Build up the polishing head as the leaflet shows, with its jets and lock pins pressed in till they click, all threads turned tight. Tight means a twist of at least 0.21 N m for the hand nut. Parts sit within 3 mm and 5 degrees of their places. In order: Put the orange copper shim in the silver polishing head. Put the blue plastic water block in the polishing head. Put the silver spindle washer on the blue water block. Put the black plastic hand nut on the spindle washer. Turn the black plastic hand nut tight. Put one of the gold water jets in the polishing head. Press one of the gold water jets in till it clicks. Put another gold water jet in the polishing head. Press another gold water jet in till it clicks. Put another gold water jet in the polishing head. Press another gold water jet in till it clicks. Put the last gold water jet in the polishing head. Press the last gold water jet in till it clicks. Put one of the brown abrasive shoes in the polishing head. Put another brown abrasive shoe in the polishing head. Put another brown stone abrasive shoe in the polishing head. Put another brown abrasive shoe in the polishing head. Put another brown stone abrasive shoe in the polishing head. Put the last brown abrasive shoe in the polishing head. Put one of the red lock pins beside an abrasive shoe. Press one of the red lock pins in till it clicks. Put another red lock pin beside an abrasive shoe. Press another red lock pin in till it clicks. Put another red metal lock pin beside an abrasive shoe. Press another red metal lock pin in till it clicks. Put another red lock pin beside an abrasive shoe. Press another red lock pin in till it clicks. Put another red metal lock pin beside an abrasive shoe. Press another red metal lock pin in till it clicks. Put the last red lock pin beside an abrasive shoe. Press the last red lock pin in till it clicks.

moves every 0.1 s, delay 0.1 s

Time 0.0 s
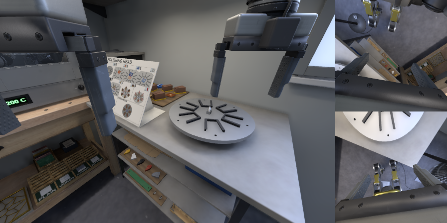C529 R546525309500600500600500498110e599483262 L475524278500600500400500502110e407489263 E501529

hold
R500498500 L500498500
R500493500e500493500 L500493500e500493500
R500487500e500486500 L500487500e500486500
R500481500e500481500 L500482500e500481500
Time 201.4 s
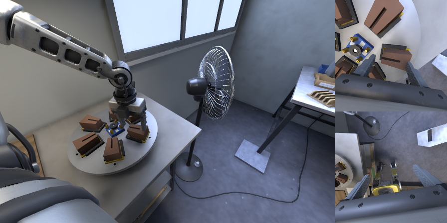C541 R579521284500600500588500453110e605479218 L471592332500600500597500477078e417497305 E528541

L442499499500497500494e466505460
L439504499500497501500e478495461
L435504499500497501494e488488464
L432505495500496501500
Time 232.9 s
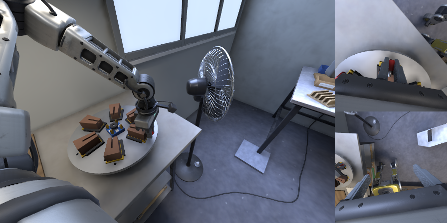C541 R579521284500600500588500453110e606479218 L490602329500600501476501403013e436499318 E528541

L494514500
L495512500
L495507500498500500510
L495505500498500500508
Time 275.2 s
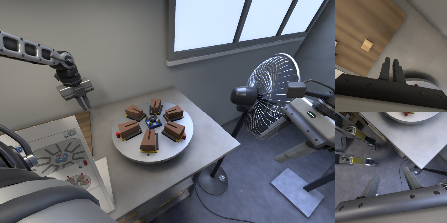C541 R574573295466594504512500599060e624510228 L409593360501600500565499576009e406503297 E528541

L438503470500507501503
L442502463500507501500
L446502457500507501503
L451502451500507501500
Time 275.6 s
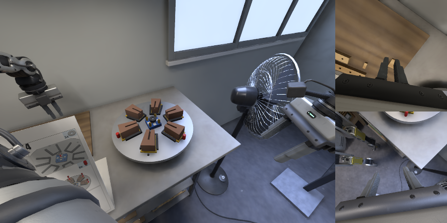C541 R574573295466594504512500599060e624510228 L383595347501600500573499568015e399504287 E528541

L456503447500508501500
L462503443499507500500
L467503439499507500505
L469502437500507501500
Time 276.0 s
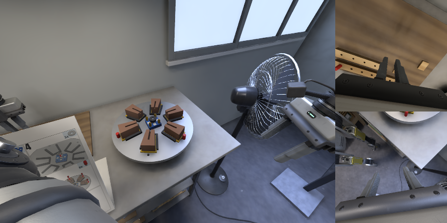C541 R574573295466594504512500599060e624510228 L363596324500600500580499560018e395500274 E528541

L471502437500507501503
L472504437499507500500
L473507440499507500500
L478513453499505500500
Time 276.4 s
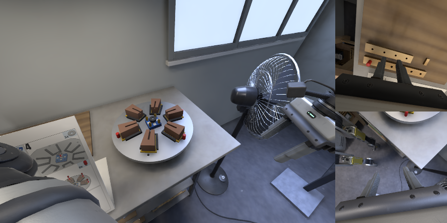C541 R574573295466594504512500599060e624510228 L351597297500600501586499551026e394499259 E528541

L485517469
L493513485
L498505496
L500501500
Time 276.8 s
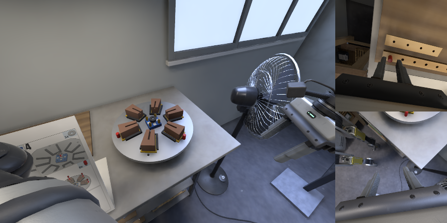C541 R575573295466594504512500599060e624510228 L344603282501600500588499547026e391503252 E528541

hold
hold
L500508500
L500515500
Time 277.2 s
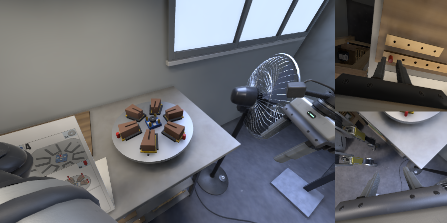C541 R574573295466594504512500599060e623510228 L344605282500600500588500547026e391504252 E528541

L499517500
L499515499
L500509500
L500503500
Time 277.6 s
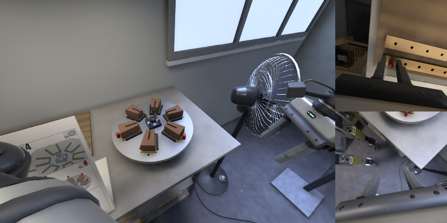C541 R574573295466594504512500599060e624510228 L344611281500600500588500547026e390507253 E528541

hold
hold
L500500500500501500474
Le500501496
hold
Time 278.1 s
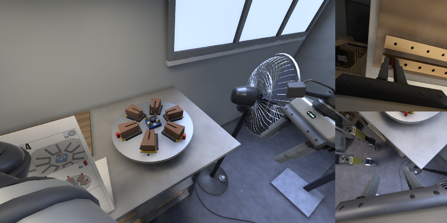C541 R574573295466594504512500599060e624510228 L344611281500600500589500546012e389508253 E528541

hold
hold
hold
L500493500
L500481500
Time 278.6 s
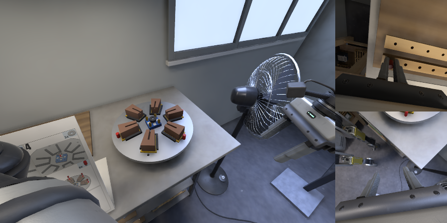C541 R574573295466594504512500599060e624510228 L344611281500600500589500546012e389508252 E528541

L511472506500504500500
L530470519500511500500
L546475529500519500500
L556484535500525500500
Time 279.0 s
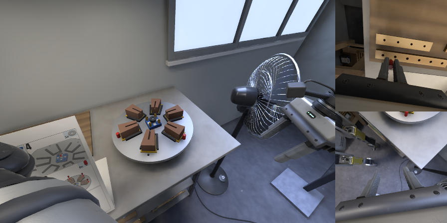C541 R574573295466594504512500599060e624510228 L352599287499600500593501536012e393499252 E528541

L559492537500527499500
L560495538500527499500e509487513
L560495538500527499500
L560495537500527499500
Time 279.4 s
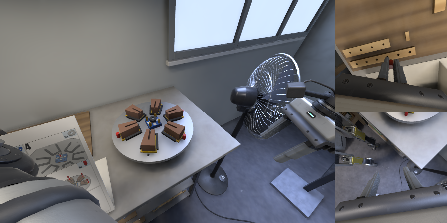C541 R574573295466594504512500599060e624510228 L381595305499600500600501491012e400488259 E528541

L560496536500527499500
L560496536501527499500
L562495534501529499500
L564494530500531500500
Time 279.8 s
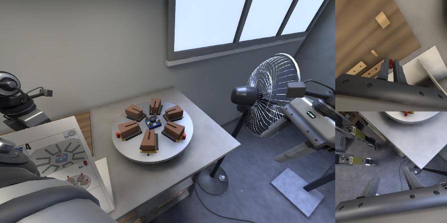C541 R574573295466594504512500599060e624510228 L404593319500600500589500455012e402487267 E528541

L565493525500534500500
L566493521500538499500
L566493514500544499500
L563493506500551499500
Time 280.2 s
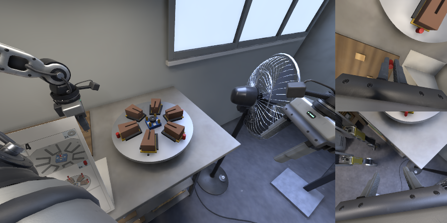C541 R574573295466594504512500599060e624510228 L437590330499600499544500410012e403493282 E528541

L559492498501555499500
L555492490500556499500e503518525
L552492482500557499500e509511525
L549492475500557499500e515502523
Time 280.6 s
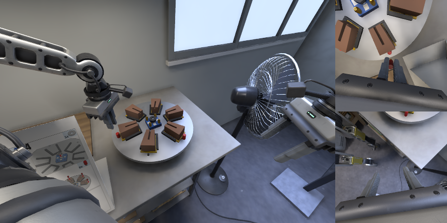C541 R574573295466594504512500599060e624510228 L458587327499600500472500404012e403500291 E528541

L546493472500557499500e523492522
L545494473499557499500e531486523
L542496477499555499500
L535499483499551499500
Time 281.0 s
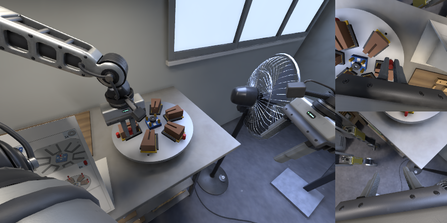C541 R574573295466594504512500599060e624510228 L478584315499600500409499459012e413497301 E528541

L526505485499538499500
L519513483500518499500
L512518486
L505521493500500500500e516506513
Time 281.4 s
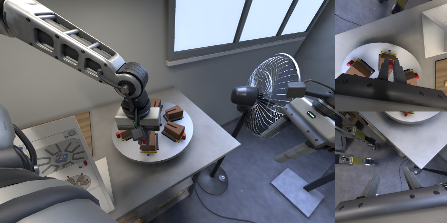C541 R574573295466594504512500599060e623510228 L489589308500600501400500504012e429493310 E528541

L501522498e507515514
L499521501e504517513
L500516501
L500508500
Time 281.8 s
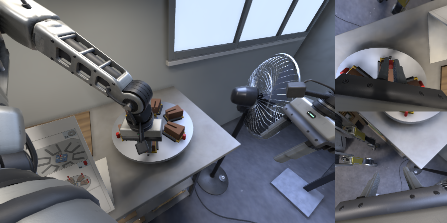C541 R574573295466594504512500599060e624510228 L489597307500600500400500503012e432498315 E528541

L500503500
hold
hold
hold
L500502500
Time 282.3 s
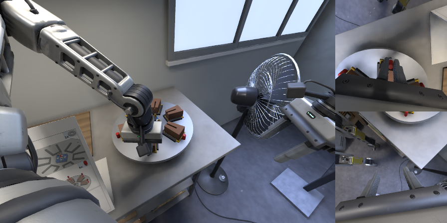C541 R574573295466594504512500599060e624510228 L489599307500600500400500503012e433499316 E528541

L500506499
L500509499
L500509500
L500505500
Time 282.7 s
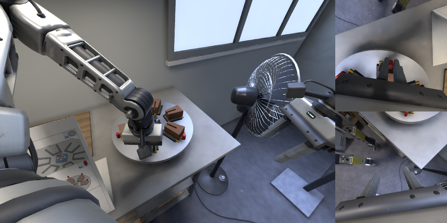C541 R574573295466594504512500599060e624510228 L489601307500600500400500503012e434500317 E528541

hold
L500502500
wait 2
L500505500
L500507500
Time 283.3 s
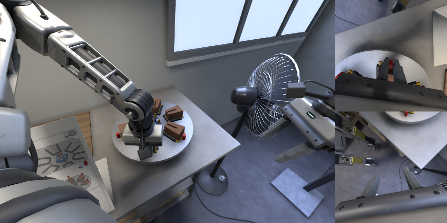C541 R574573295466594504512500599060e624510229 L489602307500600501400500503012e435501318 E528541

L500504500
L500501500499500500510
L500501500499500500509
hold
